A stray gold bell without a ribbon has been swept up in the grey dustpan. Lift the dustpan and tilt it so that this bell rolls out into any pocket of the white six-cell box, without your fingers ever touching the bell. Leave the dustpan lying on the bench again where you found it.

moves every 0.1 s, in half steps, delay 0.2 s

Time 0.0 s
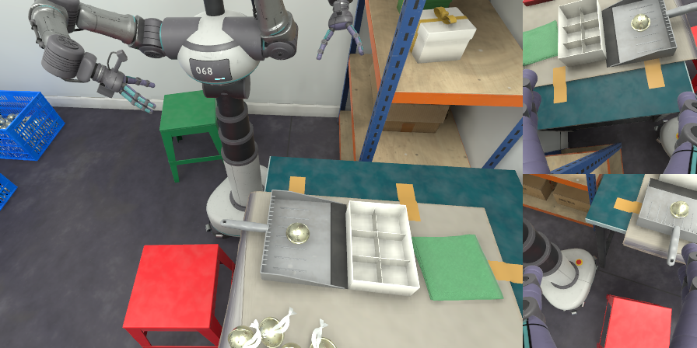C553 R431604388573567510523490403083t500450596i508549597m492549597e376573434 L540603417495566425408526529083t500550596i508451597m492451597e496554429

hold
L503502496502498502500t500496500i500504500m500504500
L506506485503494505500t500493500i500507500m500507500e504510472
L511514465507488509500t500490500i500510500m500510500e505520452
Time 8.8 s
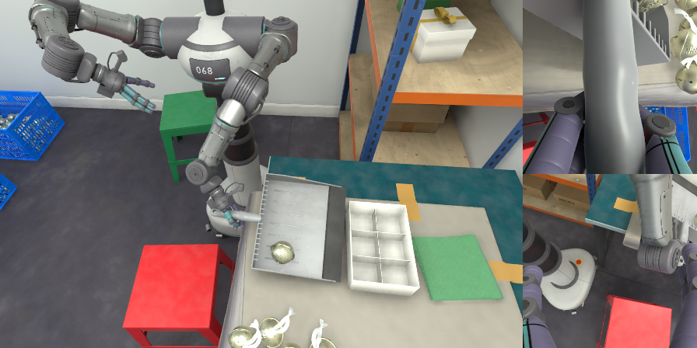C553 R431604388573567511523490403083t500450596i508549597m492549597e376573434 L474673342551563441483440422000t500495590i508507593m492516588e484609394

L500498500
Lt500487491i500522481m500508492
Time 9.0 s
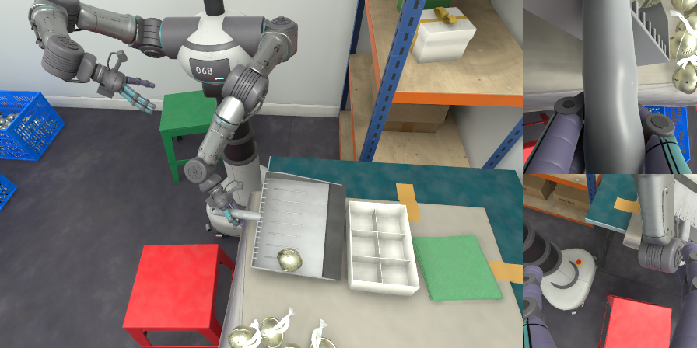C553 R431604388573567511523490403083t500450596i508549597m492549597e376573434 L474672342551563441483440422000t500495590i508507593m492516589e484607394

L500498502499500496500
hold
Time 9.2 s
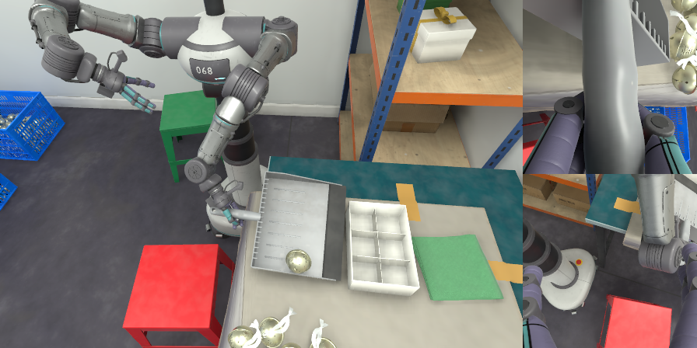C553 R431604388573567511523490403083t500450596i508549597m492549597e376573434 L474672342551563441483440422000t500495590i508507593m492516589e484607394

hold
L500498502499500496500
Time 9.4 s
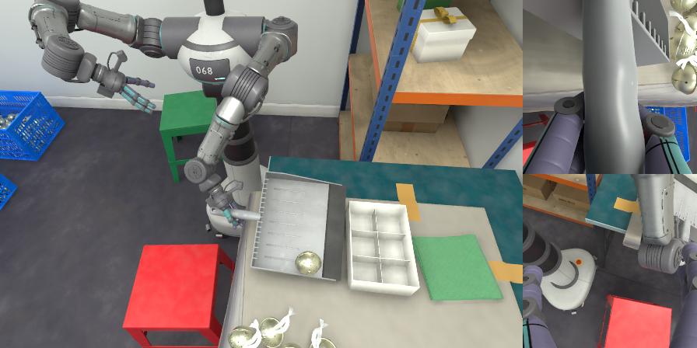C553 R431604388573567511523490403083t500450596i508549597m492549597e376573434 L474672342551562440482440422000t500495590i508507593m492516588e484607394

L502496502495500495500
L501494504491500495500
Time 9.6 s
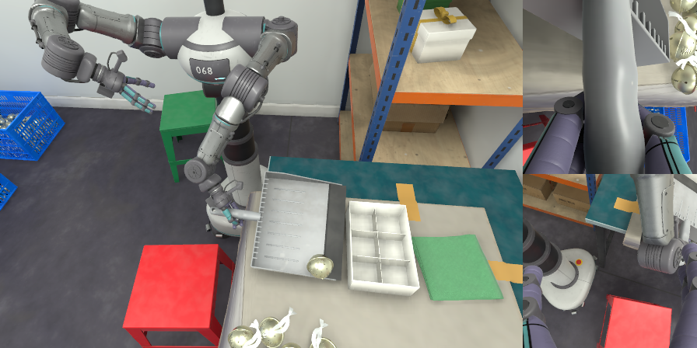C553 R431604388573567511523490403083t500450596i508549597m492549597e376573434 L474672342551562440482440422000t500495590i508507593m492516588e484607394

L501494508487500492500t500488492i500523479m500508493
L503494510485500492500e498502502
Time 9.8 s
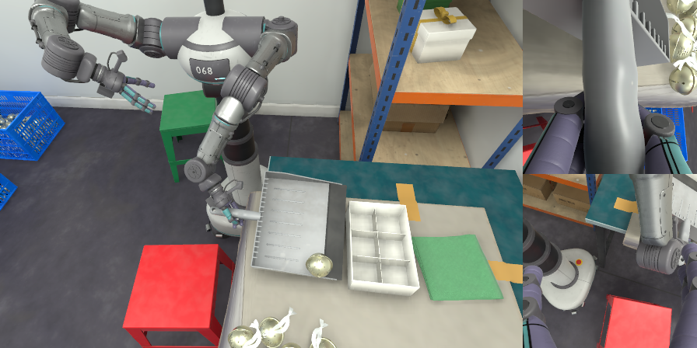C553 R431604388573567511523490403083t500450596i508549597m492549597e376573434 L474671343552560439482438424000t500495590i508507593m492516588e483607394

L504492513485500492500e502504498
L503494519487498492500e504504499
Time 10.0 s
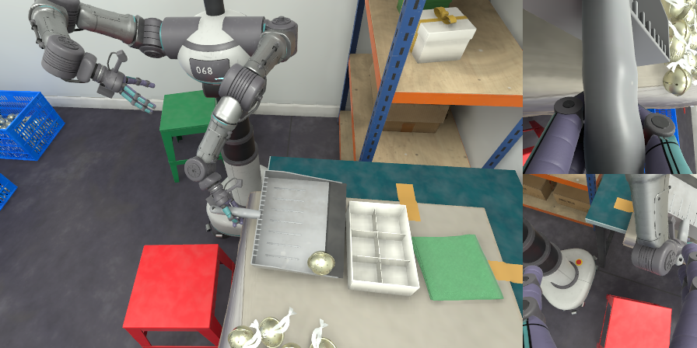C553 R431604388573567511523490403083t500450596i508549597m492549597e376573434 L474671343553555436480434427000t500495590i508507593m492516588e482607394

L504496527487498494500i500523477m500507493e506500499
L505500535488500496500
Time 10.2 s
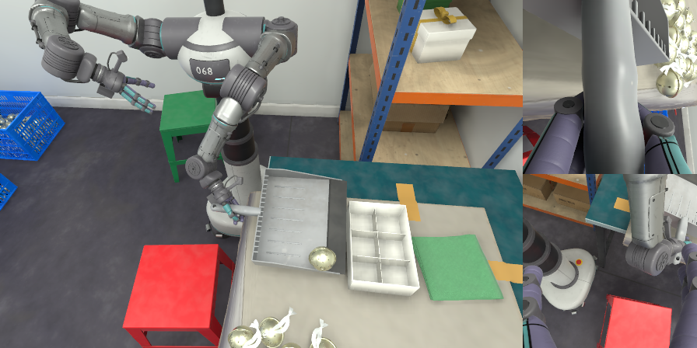C553 R431604388573567511523490403083t500450596i508549597m492549597e376574434 L475670345554551433479431431000t500496590i508507593m492516589e483607394

L506500541492500497500
L506500541492500497500
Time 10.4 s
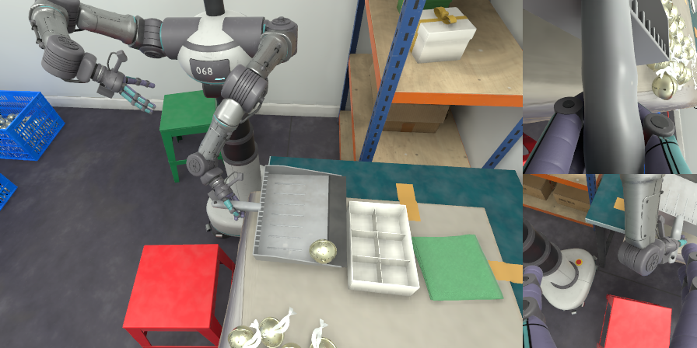C553 R431604388573567511523490403083t500450596i508549597m492549597e376574434 L475670348555547431479428434000t500496590i508507592m492516589e484607394

L505502539492500497500e500500500
L504500529e506504497
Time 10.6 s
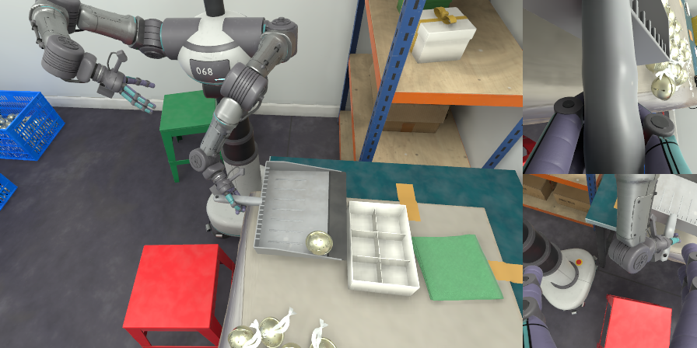C553 R431604388573567511523490403083t500450596i508549597m492549597e376574435 L476670352555545430479426436000t500495590i508507592m492516588e483606394

L503500519499498496500e508504497
L503500510
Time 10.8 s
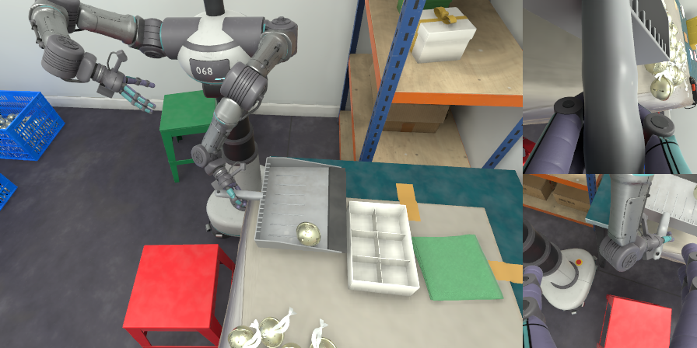C553 R431604388573567511523490403083t500450596i508549597m492549597e376574434 L476670356555543428478425438000t500495590i508507592m492515588e483606394

L499498504498500498500
hold
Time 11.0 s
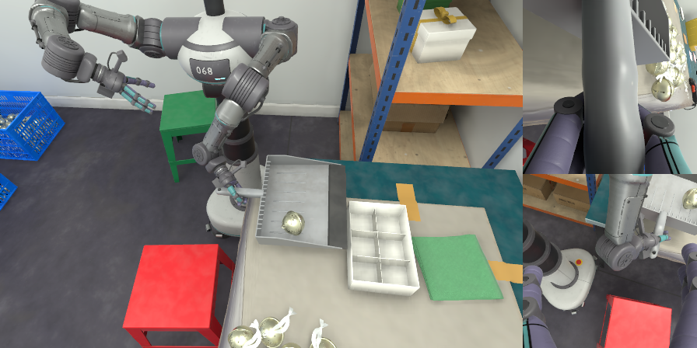C553 R431604388573567511523490403083t500450596i508549597m492549597e376574434 L477671358556542429478424438000t500495590i508507592m492515588e484607394

Li500523478m500507495
hold
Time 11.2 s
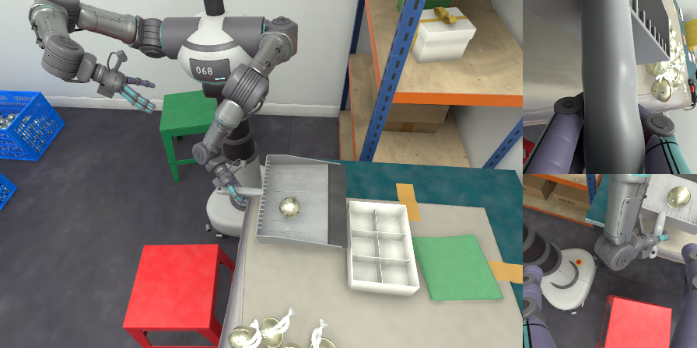C553 R431604388573567511523490403083t500450596i508549597m492549597e376573434 L477671358556542428478424439000t500495590i508507592m492515588e484607394

L501500494
L502500484498500498500
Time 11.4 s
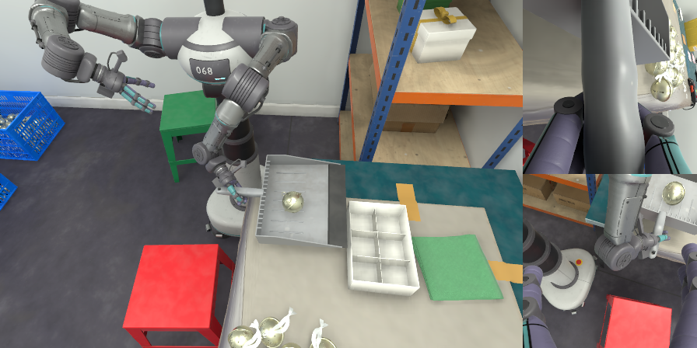C553 R431604388573567511523490403083t500450596i508549597m492549597e376574434 L477671358555542428478424439000t500496590i508507592m492515589e484607394

L504498472496502499500m500508492
L503498462496502501500
